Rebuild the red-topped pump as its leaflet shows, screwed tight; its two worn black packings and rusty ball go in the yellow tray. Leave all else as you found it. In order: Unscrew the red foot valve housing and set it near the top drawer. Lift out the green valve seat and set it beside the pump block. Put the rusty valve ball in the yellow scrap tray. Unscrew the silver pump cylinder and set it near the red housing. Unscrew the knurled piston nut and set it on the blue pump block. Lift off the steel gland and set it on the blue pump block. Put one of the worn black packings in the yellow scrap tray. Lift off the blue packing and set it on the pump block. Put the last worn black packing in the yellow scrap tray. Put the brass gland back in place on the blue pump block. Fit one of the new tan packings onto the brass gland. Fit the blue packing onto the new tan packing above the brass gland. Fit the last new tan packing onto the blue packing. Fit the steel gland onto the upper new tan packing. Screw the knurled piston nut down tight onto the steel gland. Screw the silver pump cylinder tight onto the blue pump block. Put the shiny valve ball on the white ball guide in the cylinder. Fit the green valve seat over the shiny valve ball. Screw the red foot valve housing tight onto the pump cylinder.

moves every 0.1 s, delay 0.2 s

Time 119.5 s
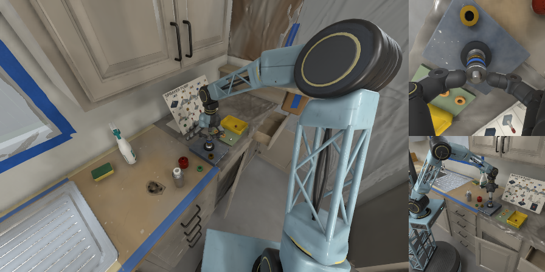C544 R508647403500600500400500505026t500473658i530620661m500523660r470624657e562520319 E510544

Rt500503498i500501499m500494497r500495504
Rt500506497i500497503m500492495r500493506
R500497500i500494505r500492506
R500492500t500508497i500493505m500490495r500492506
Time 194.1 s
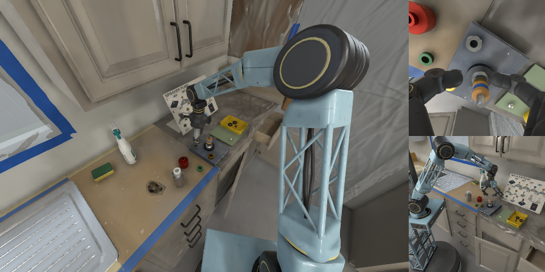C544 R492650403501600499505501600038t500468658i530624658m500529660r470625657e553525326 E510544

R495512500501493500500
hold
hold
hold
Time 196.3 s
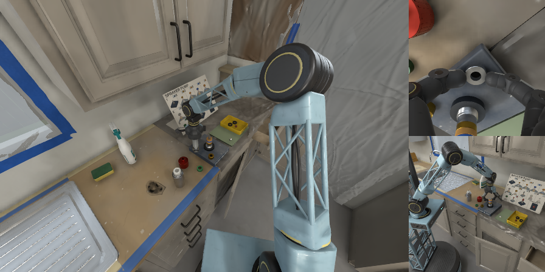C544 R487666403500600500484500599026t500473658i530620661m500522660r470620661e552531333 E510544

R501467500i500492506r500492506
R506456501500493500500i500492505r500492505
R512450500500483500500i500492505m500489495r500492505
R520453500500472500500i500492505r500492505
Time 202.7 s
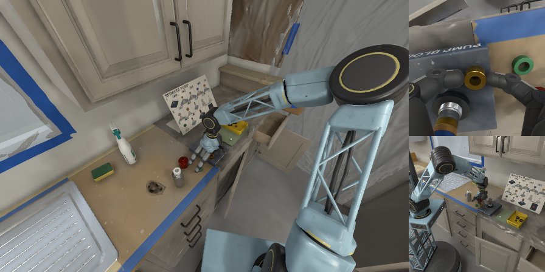C543 R511667383500600500423500437028t500471657i530624658m500523659r470623658e589532328 E510544

R500493500t500509497i500491507m500488495r500492506
R500485500500499500500i500493505r500492506
R500473502500496500500i500494504r500492505e507494490
R500462505500490500500i500495503m500487495r500492505
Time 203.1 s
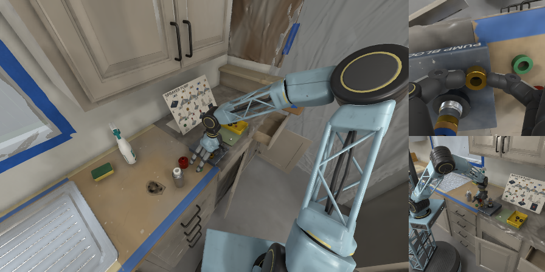C544 R511664383500600500423500436026t500473657i530612667m500523659r470613666e589531327 E510544

R500454510500479500500i500495503r500492505
R499453514500467500500i500494503r500492505
R498459519500458500500i500494503m500487494r500492505
R498468522500454500500i500495503r500494503
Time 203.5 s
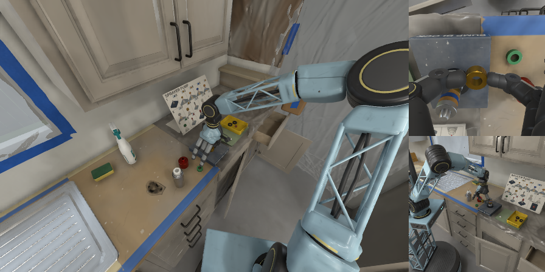C543 R511648386500600500442500418026t500474657i530605671m500523660r470603672e595529323 E510544

R497479523500453500500i500494503e519530524
R497489522500452500500
R498498522500452500500i500497501r500498501
R498503521501454500500i500497501r500498501
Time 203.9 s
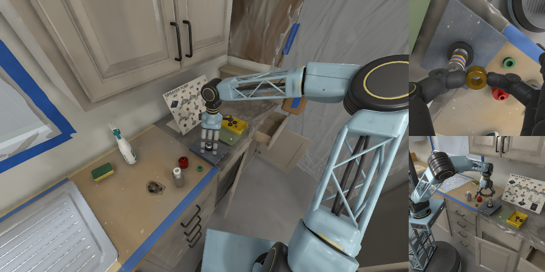C543 R510638395499600500503500400026t500474657i530598675m500523660r470597675e602540331 E510544

R497505518501460500500
R499504513501471500500
R499503508500482500500
R499501503500492500500
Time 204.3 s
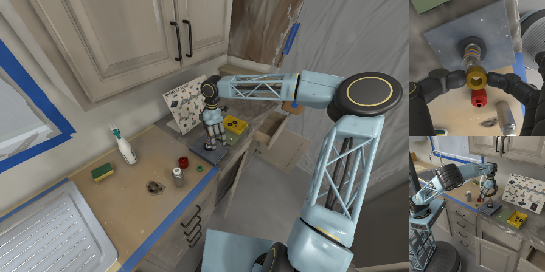C544 R509639402500600499556500417026t500474657i530596676m500523660r470596676e605551340 E510544

Re501504503
hold
hold
R501501501501500500500
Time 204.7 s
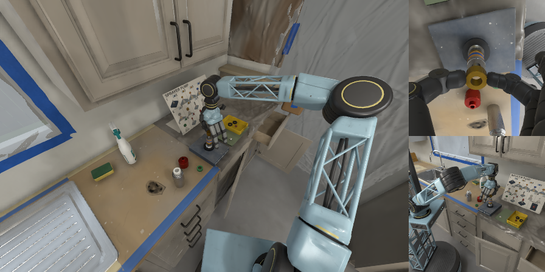C543 R509640403500600499562500421026t500474657i530595676m500523660r470596676e605553342 E510544

R501503502
R501506502
R501509501
R500509500
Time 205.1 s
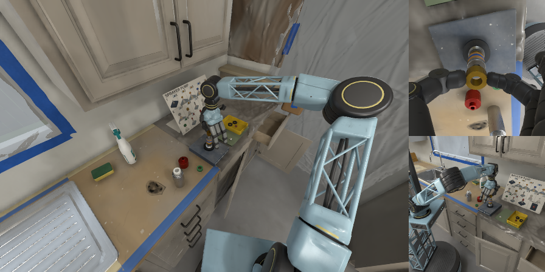C543 R509641404500600500562500421026t500474657i530595676m500523660r470596676e605553342 E510544

R500506499500500499500
R500504499
R500504500
hold
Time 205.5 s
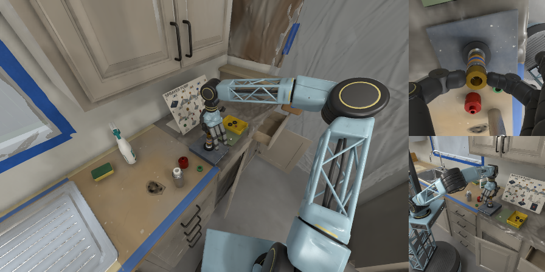C543 R509644403501600500562500421026t500474657i530595676m500523660r470596676e605554343 E510544

hold
hold
hold
R501500500500513500500
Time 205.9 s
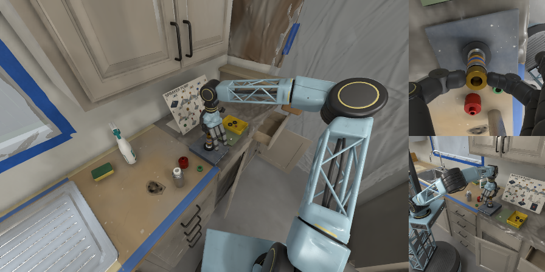C543 R509644403501600500562500421026t500474657i530595676m500523660r470596676e605554343 E510544

R501501500500526500500e495489494
R500501500500538500500
R501501500500544500500
R501501500500548500500e486477487
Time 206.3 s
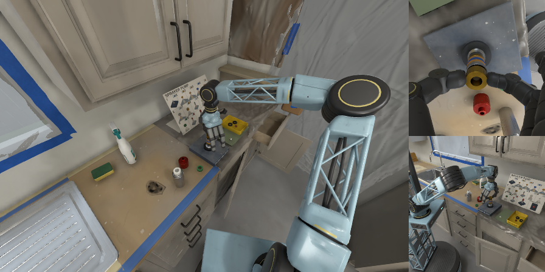C543 R509645403501600500536500407026t500474657i530595676m500523659r470595676e603550341 E510544

R501501500500550500500
R501501501500551500500
R500500501500551500500e482478486
R501501501500551500500
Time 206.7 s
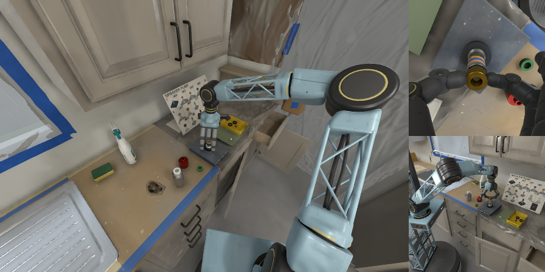C543 R509645403501600500470500405026t500474657i530595676m500523659r470595676e596541336 E510544

R501501501500551500500
R500501501500552500500e479480487
R500501501500552500500
R501501501500553500500
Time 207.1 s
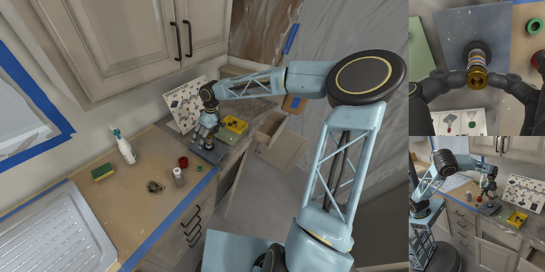C543 R509645403501600500415501447026t500474657i530595676m500523659r470595676e588533331 E510544

R500501501500553500500e477485488
R501501501500553500500
R501501502500553500500
R501501502500552500500
